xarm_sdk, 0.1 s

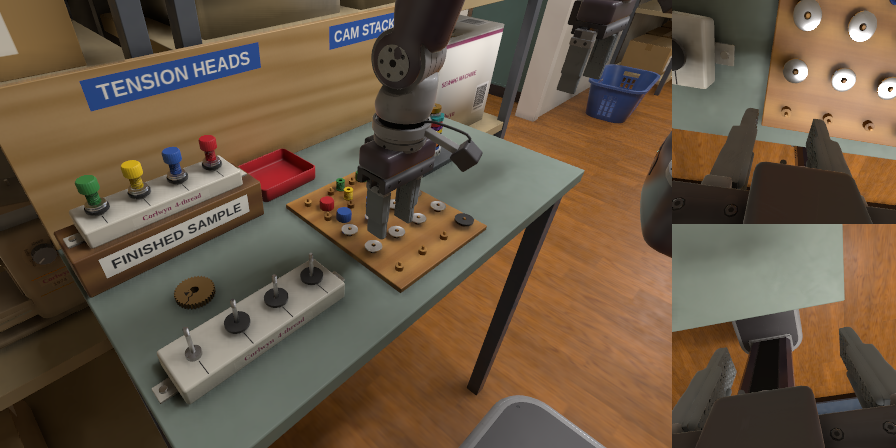R 331 -159 211, 0 0 -100, 0 -100 0, 94. L 377 264 95, -1 1 -100, -2 -100 -1, 45. Base. Camera 87 637 454, 58 -53 -62, -67 -74 1
right.set_servo_cartesian([331.4, -159.4, 211.5, 179.9, 0.1, 0.0])
right.set_gripper_position(850)
left.set_servo_cartesian([377.3, 263.6, 95.1, -179.7, 0.3, -1.0])
left.set_gripper_position(407)
base.move(0.0, 0.0, 0.0)

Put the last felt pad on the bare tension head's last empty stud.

right.set_servo_cartesian([331.4, -159.4, 211.5, 180.0, 0.0, 0.0])
left.set_servo_cartesian([369.5, 208.1, 87.4, -180.2, 0.3, -1.0])
base.move(-0.2, -0.1, 0.0)
